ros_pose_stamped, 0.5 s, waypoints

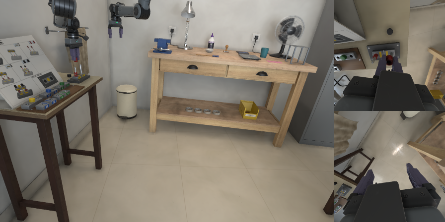R 503 -283 1008, 0 0 -100, 0 -100 0, 94. L 275 177 912, 0 1 -100, 34 -94 -1, 20. Base. Camera -1058 768 1210, 60 -68 -42, -73 -68 7
right_pose: {position: {x: 0.5034, y: -0.2827, z: 1.0081}, orientation: {x: -1.000, y: 0.000, z: 0.000, w: 0.001}}
right_gripper: {position: 0.0940}
left_pose: {position: {x: 0.2747, y: 0.1773, z: 0.9117}, orientation: {x: -0.985, y: -0.175, z: -0.001, w: 0.004}}
left_gripper: {position: 0.0199}
base: {forward: 0.0000, left: 0.0000, turn_left: 0.000}

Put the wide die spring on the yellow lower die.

right_pose: {position: {x: 0.5037, y: -0.2823, z: 1.0078}, orientation: {x: -1.000, y: 0.000, z: 0.000, w: 0.000}}
left_pose: {position: {x: 0.2576, y: 0.1577, z: 0.9055}, orientation: {x: -0.984, y: -0.180, z: -0.001, w: 0.002}}
left_gripper: {position: 0.0000}
base: {forward: 0.0004, left: 0.0000, turn_left: 0.000}
